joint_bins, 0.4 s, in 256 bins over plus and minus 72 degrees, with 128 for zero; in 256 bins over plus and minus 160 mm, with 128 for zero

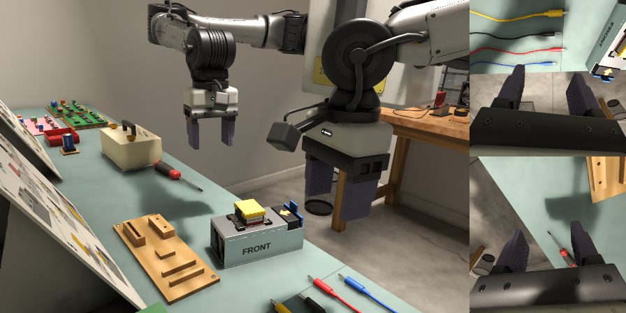R joints 93 23 -99 106 90 -81 6, 469 -32 173, 0 1 -100, 97 -22 0, 60. L joints 111 52 -122 111 97 -72 40, 486 283 181, 0 0 -100, -23 -97 0, 60. Torso joints 373. Camera 826 508 368, -58 -74 -34, -80 60 3

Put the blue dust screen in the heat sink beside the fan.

130 133 127 128 130 128 123 162 128 128 128 128 128 128 128 162 128
